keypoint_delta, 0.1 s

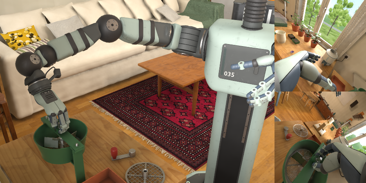R -226 499 708, 2 100 -3, 71 -3 -70, 17, tips 12 23 104, 19 52 105, 5 51 105, -8 37 47. L 232 287 581, -92 38 0, -11 -27 96, 81, tips 13 10 103, 18 -89 104, 3 -89 105, -11 -90 102. Base. Camera 668, 0 47 88, 100 0 0

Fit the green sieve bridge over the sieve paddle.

R500512500511499491490500511t501514496i500492498m500496499r500500500 L499500499 B500500500
